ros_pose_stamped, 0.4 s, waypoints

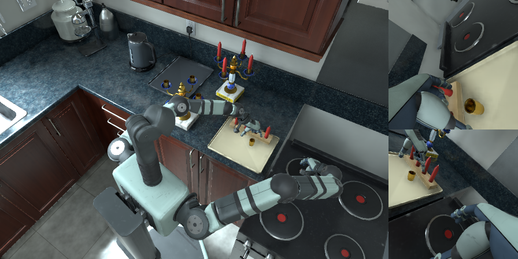R 580 -366 150, -12 23 -97, 90 44 0, 74, tips 12 -4 104, 20 83 105, 5 83 105, -8 34 55. L 641 -61 86, 0 0 -100, -63 78 0, 60, tips 12 10 103, 13 -89 104, 5 -36 63, -8 -34 55. Base. Camera -175 -429 1212, 45 43 -78, 68 -74 -1
right_pose: {position: {x: 0.5803, y: -0.3656, z: 0.1501}, orientation: {x: -0.527, y: -0.840, z: -0.068, w: 0.111}}
right_gripper: {position: 0.0742}
right_thumb: {thumb_x: 0.0125, thumb_y: -0.0039, thumb_z: 0.1044}
right_index: {index_x: 0.0201, index_y: 0.0830, index_z: 0.1053}
right_middle: {middle_x: 0.0052, middle_y: 0.0828, middle_z: 0.1054}
right_ring: {ring_x: -0.0082, ring_y: 0.0339, ring_z: 0.0553}
left_pose: {position: {x: 0.6407, y: -0.0610, z: 0.0855}, orientation: {x: -0.332, y: 0.943, z: 0.001, w: 0.002}}
left_gripper: {position: 0.0604}
left_thumb: {thumb_x: 0.0125, thumb_y: 0.0103, thumb_z: 0.1033}
left_index: {index_x: 0.0129, index_y: -0.0889, index_z: 0.1035}
left_middle: {middle_x: 0.0049, middle_y: -0.0364, middle_z: 0.0628}
left_ring: {ring_x: -0.0084, ring_y: -0.0337, ring_z: 0.0552}
base: {forward: 0.0000, left: 0.0000, turn_left: 0.000}

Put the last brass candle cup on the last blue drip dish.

right_pose: {position: {x: 0.5803, y: -0.3655, z: 0.1502}, orientation: {x: -0.527, y: -0.840, z: -0.068, w: 0.111}}
right_gripper: {position: 0.0744}
right_thumb: {thumb_x: 0.0124, thumb_y: -0.0046, thumb_z: 0.1046}
right_index: {index_x: 0.0201, index_y: 0.0824, index_z: 0.1053}
right_middle: {middle_x: 0.0052, middle_y: 0.0830, middle_z: 0.1054}
right_ring: {ring_x: -0.0082, ring_y: 0.0340, ring_z: 0.0549}
left_pose: {position: {x: 0.6429, y: -0.0636, z: 0.0792}, orientation: {x: -0.332, y: 0.943, z: 0.002, w: 0.002}}
left_gripper: {position: 0.0424}
left_thumb: {thumb_x: 0.0125, thumb_y: -0.0007, thumb_z: 0.1046}
left_index: {index_x: 0.0129, index_y: -0.0710, index_z: 0.1052}
left_middle: {middle_x: 0.0049, middle_y: -0.0364, middle_z: 0.0627}
left_ring: {ring_x: -0.0084, ring_y: -0.0342, ring_z: 0.0545}
base: {forward: -0.0001, left: 0.0001, turn_left: 0.000}
